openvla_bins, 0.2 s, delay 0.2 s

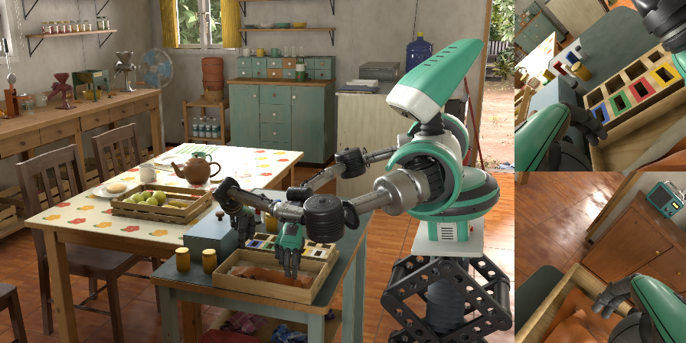R 109 287 1569, 2 95 30, -34 29 -89, 38, tips 15 20 124, 24 73 126, 6 73 125, -10 40 66, -22 39 59. L -35 209 1645, 4 95 30, -30 29 -91, 41, tips 15 -19 124, 23 -75 125, 6 -75 125, -10 -40 66, -21 -39 60. Base. Camera 1594, -2 -96 -29

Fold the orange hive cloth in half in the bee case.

130 132 124 128 128 128 80 128 131 128 127 126 127 128 127 128 128 128 128 128 128 128 128 128 128 128 128 128 111 128 128 128 128 128 128 128 128 128 128 128 128 128 128 128 128 128 128
